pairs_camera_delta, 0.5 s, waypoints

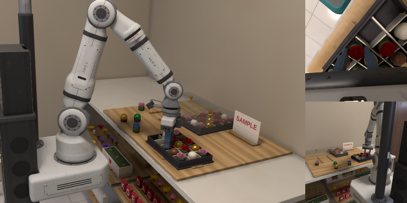R 63 165 1328, -6 95 31, 29 -29 91, 35. Base. Camera 1404, 6 -95 -31

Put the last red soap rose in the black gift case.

position x=+0 y=+1 z=+0 rotation rx=+0.0 ry=+0.5 rz=+0.2 grip=+15 | base forward=+0 left=+0 turn_left=+0.0
